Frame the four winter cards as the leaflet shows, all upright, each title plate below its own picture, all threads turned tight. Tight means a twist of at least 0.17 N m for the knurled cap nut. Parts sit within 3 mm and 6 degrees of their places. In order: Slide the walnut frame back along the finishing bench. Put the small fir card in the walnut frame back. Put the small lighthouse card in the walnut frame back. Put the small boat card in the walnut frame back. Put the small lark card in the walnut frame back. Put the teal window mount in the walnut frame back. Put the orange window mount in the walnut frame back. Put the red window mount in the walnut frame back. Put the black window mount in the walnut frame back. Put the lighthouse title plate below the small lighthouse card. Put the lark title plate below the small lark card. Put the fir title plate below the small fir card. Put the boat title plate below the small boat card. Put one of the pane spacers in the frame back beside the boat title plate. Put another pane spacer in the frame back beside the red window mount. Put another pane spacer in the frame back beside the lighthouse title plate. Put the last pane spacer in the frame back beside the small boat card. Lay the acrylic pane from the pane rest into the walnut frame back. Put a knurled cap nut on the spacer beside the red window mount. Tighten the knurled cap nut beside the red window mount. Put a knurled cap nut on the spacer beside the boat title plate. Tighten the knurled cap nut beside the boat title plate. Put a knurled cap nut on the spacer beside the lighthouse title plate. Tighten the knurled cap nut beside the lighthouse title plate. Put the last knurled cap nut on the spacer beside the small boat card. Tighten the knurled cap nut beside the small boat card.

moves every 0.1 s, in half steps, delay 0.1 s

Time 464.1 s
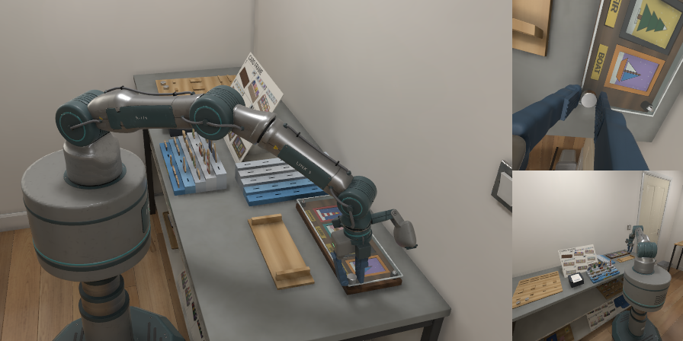C532 R569734506514599504595485528025e478636539

hold
hold
R498500504501508502500
R500500500500542503500
R501502494500580503500
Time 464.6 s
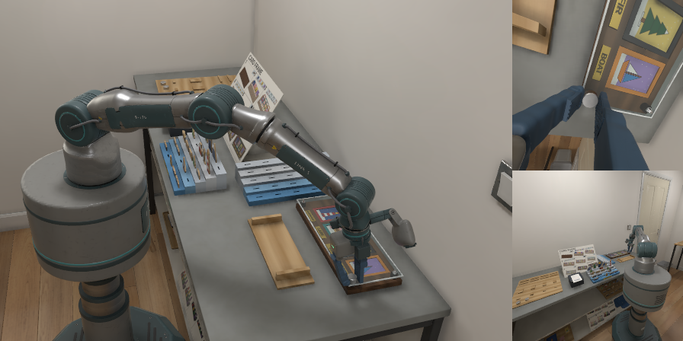C532 R569734506515599504595484527023e477636539

R500502493501602502500
R496502491500608500500
R494502489500608500500
R493502490498606501500
R491502492498592501500
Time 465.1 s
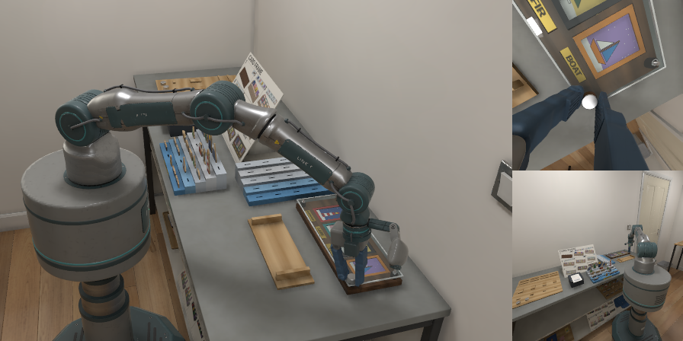C532 R568734503513599492582485445024e478635542

R491502494500576500500
R489502496500568500500
R489502496501566502500
R488502497501566502500
R489502498498564501500
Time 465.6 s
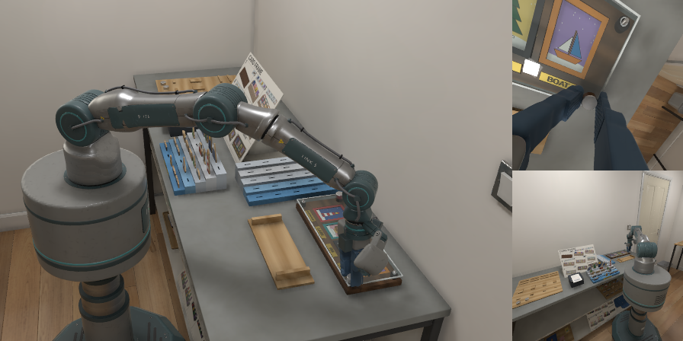C532 R567734502505599487534486407024e479637543

R489502498498564501500
R488502501498560501500
R491502502500540500500
hold
hold
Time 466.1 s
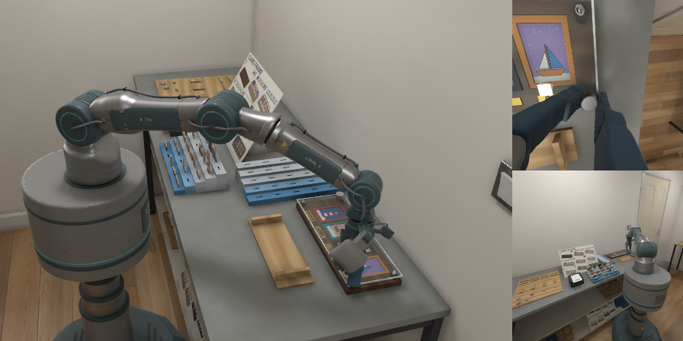C532 R565734501499599485491485402023e481642544

R494502502
hold
R494502502501502502510
R494502502501502502506
hold
hold
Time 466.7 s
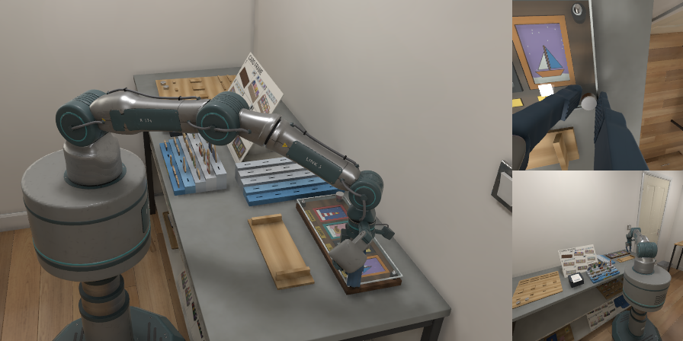C532 R565734501499599485490485402029e481642544

R495498504500500500500
R496488501
R494474499
R496458501
R496456501
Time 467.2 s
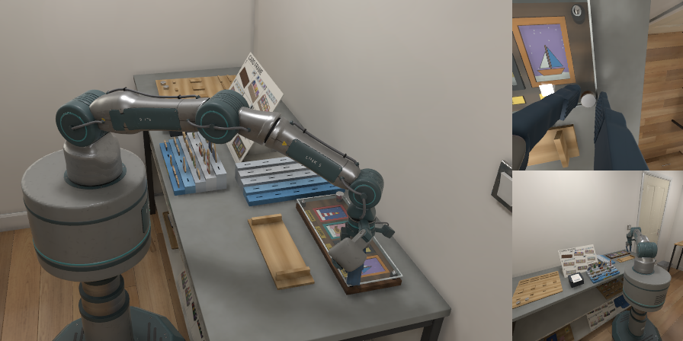C532 R565730501499599485490485402029e480639544

R497464502
R497476502
R498482501
R497488502
R497492502
